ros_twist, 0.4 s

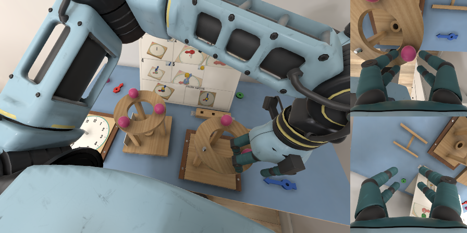R 483 -202 250, 0 0 -100, -66 75 0, 40, tips 18 -29 131, 19 28 131, -19 27 130, -19 -28 131. L 248 -110 203, -8 -3 -100, 22 -98 1, 38, tips 18 27 131, 19 -27 131, -19 -27 131, -19 27 131. Head 21 58. Camera 117 24 517, 49 19 -85, 36 -93 0

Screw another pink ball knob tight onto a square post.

right_twist: {linear: {x: 0.000, y: 0.000, z: 0.000}, angular: {x: 0.00, y: 0.00, z: 0.00}}
right_gripper: {position: 0.040}
right_thumb: {thumb_x: 0.000, thumb_y: 0.000, thumb_z: 0.000}
right_index: {index_x: 0.000, index_y: 0.000, index_z: 0.000}
right_middle: {middle_x: 0.000, middle_y: 0.000, middle_z: 0.000}
right_ring: {ring_x: 0.000, ring_y: 0.000, ring_z: 0.000}
left_twist: {linear: {x: 0.029, y: -0.022, z: 0.000}, angular: {x: 0.00, y: 0.02, z: 2.09}}
left_gripper: {position: 0.038}
left_thumb: {thumb_x: 0.000, thumb_y: 0.000, thumb_z: 0.000}
left_index: {index_x: 0.000, index_y: 0.000, index_z: 0.000}
left_middle: {middle_x: 0.000, middle_y: 0.000, middle_z: 0.000}
left_ring: {ring_x: 0.000, ring_y: 0.000, ring_z: 0.000}
head: {pan: 0.00, tilt: 0.00}
